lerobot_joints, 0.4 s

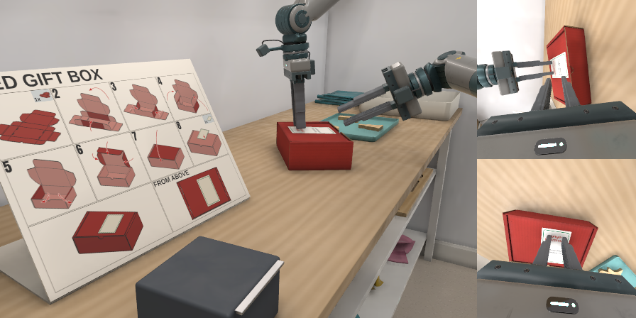R joints 82 17 -123 56 106 -61 24, 704 -196 89, -10 -3 -99, 22 -98 0, 27. L joints 30 -4 -80 84 -34 -79 -1, 589 -176 117, 89 -7 -45, -46 -10 -88, 27. Torso joints 846. Base. Camera 671 899 315, 17 -94 -29, -98 -18 0
{"right_j1.pos": 81.5, "right_j2.pos": 16.8, "right_j3.pos": -123.1, "right_j4.pos": 56.5, "right_j5.pos": 106.4, "right_j6.pos": -61.2, "right_j7.pos": 23.7, "right_grip.pos": 21, "left_j1.pos": 29.6, "left_j2.pos": -4.5, "left_j3.pos": -80.0, "left_j4.pos": 84.0, "left_j5.pos": -33.7, "left_j6.pos": -79.2, "left_j7.pos": -1.4, "left_grip.pos": 21, "t1.pos": 845.5, "forward.pos": 0.0, "left.pos": 0.0, "turn_left.pos": 0.0}

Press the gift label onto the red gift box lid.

{"right_j1.pos": 81.5, "right_j2.pos": 18.7, "right_j3.pos": -124.3, "right_j4.pos": 61.4, "right_j5.pos": 104.8, "right_j6.pos": -58.9, "right_j7.pos": 26.8, "right_grip.pos": 21, "left_j1.pos": 29.7, "left_j2.pos": 5.9, "left_j3.pos": -74.4, "left_j4.pos": 102.8, "left_j5.pos": -19.6, "left_j6.pos": -85.6, "left_j7.pos": -9.1, "left_grip.pos": 30, "t1.pos": 845.8, "forward.pos": 0.0, "left.pos": 0.0, "turn_left.pos": 0.0}
